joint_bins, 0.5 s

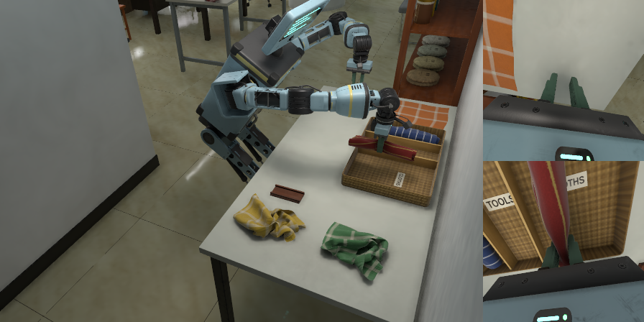R joints 139 19 -109 43 110 -90 22, 695 -238 913, 1 1 -100, 1 -100 -1, 17. L joints 150 51 -105 112 107 -89 -31, 477 242 923, 0 0 -100, -100 1 0, 25. Torso joints 299. Base. Camera 856 -1572 1825, -41 69 -60, 88 47 -7

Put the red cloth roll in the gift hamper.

128 127 128 127 128 128 128 19 128 128 128 128 128 128 128 58 128 133 144 128
